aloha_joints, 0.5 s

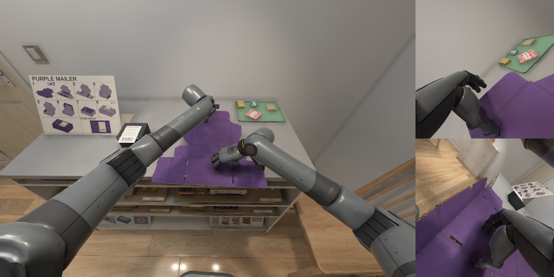R joints 32 41 -44 105 69 -63 -43, 533 -53 870, 15 0 -99, 2 100 0, 56, tips 17 11 124, 27 84 124, 6 83 124, -16 83 121. L joints 58 15 -41 56 25 -51 35, 793 38 967, 18 -7 -98, -96 19 -19, 86, tips 17 5 124, 28 -98 125, 6 -98 125, -17 -98 121. Torso joints 693. Base. Camera 129 5 1450, 70 4 -71, 5 -100 0
[1.018, 0.268, -0.724, 0.969, 0.435, -0.883, 0.608, 0.90, 0.017, 0.005, 0.124, 0.028, -0.098, 0.125, 0.006, -0.098, 0.125, -0.017, -0.098, 0.121, 0.563, 0.709, -0.760, 1.832, 1.208, -1.099, -0.748, 0.59, 0.017, 0.011, 0.124, 0.027, 0.084, 0.124, 0.006, 0.083, 0.124, -0.016, 0.083, 0.121, 0.693, 0.000, 0.000, 0.000]

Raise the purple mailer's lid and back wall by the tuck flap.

[1.024, 0.264, -0.724, 0.950, 0.435, -0.878, 0.609, 0.90, 0.017, 0.005, 0.123, 0.028, -0.098, 0.124, 0.006, -0.098, 0.125, -0.017, -0.099, 0.121, 0.575, 0.697, -0.789, 1.810, 1.186, -1.111, -0.751, 0.57, 0.017, 0.011, 0.124, 0.027, 0.081, 0.125, 0.006, 0.083, 0.124, -0.016, 0.083, 0.121, 0.692, 0.000, 0.000, 0.001]
